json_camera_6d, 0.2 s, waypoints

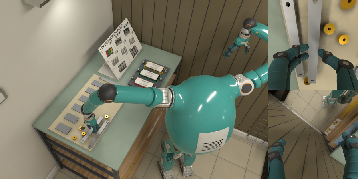R 662 -233 1594, 0 62 79, -97 18 -15, 126, tips 0 -75 146, 12 74 147, -12 74 147. L -275 255 1601, -1 61 79, -84 -43 33, 20, tips 0 19 146, 12 -18 146, -12 -18 146. Base. Camera 2262, 0 -62 -79
{"right": {"position": [0.662, -0.233, 1.594], "rotation": [0.235, 0.766, -0.599, -0.972, 0.183, -0.147], "gripper": 0.126, "thumb": [0.000, -0.075, 0.146], "index": [0.012, 0.074, 0.147], "middle": [-0.012, 0.074, 0.147]}, "left": {"position": [-0.275, 0.255, 1.601], "rotation": [-0.543, 0.663, -0.516, -0.840, -0.433, 0.327], "gripper": 0.020, "thumb": [0.000, 0.019, 0.146], "index": [0.012, -0.018, 0.146], "middle": [-0.012, -0.018, 0.146]}, "base": [0.000, 0.000, 0.000]}

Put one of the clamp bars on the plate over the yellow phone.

{"right": {"position": [0.662, -0.233, 1.594], "rotation": [0.235, 0.765, -0.599, -0.972, 0.183, -0.147], "gripper": 0.126, "thumb": [0.000, -0.075, 0.146], "index": [0.012, 0.074, 0.147], "middle": [-0.012, 0.074, 0.147]}, "left": {"position": [-0.274, 0.243, 1.585], "rotation": [-0.542, 0.663, -0.516, -0.840, -0.433, 0.327], "gripper": 0.005, "thumb": [0.000, 0.012, 0.143], "index": [0.012, -0.014, 0.145], "middle": [-0.012, -0.011, 0.145]}, "base": [0.000, 0.000, 0.000]}
